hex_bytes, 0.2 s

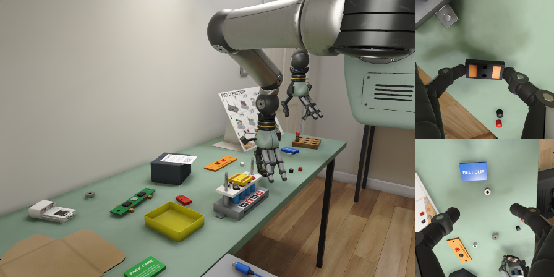R 382 250 1243, 0 100 1, 68 0 -73, 66, tips 0 -43 141, 23 103 129, 0 41 143, -23 103 129. L 194 380 943, 0 100 0, -29 0 96, 47, tips 0 33 144, 23 -93 138, 0 -32 146, -23 -93 137. Base. Camera 428, 0 27 96, 100 1 0

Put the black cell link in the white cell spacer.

80080080080080080079480080080080080080080080080080080080086D7F45FD7FE7FF752BDA80080080080080080080080080080080E806800800800
